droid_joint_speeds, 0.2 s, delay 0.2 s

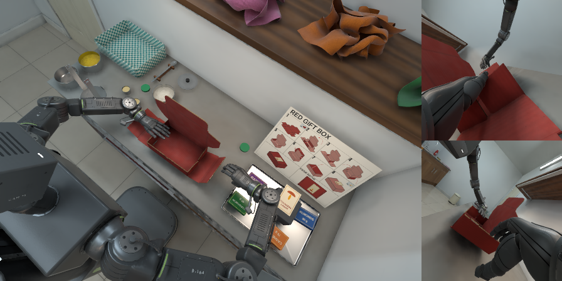R joints 48 68 -65 78 149 -70 -100, 468 -297 107, 5 50 -86, 9 86 50, 62, tips 13 2 104, 17 76 105, 3 76 105, -11 77 102, -23 78 90. L joints 36 48 -64 85 139 -52 -92, 432 107 14, -9 -58 -81, -13 81 -57, 22, tips 41 -89 61, 22 -118 84, 4 -129 85, -15 -122 82, -34 -103 72. Torso joints 685. Base. Camera 206 -308 967, 37 19 -91, 61 -79 8

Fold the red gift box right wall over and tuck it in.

[-0.20, -0.31, 0.02, 0.04, 0.29, 0.05, -0.27, 0.43, 0.000, -0.005, 0.000, 0.000, 0.000, 0.000, 0.000, -0.008, 0.000, 0.000, 0.000, 0.000, 0.000, 0.000, 0.000, 0.00, 0.00, 0.00, -0.01, 0.00, 0.00, -0.01, 0.71, 0.004, 0.001, 0.001, -0.001, 0.008, 0.007, 0.000, 0.000, 0.000, 0.000, 0.000, 0.000, 0.000, 0.000, 0.000, 0.002, 0.000, 0.000, 0.00]
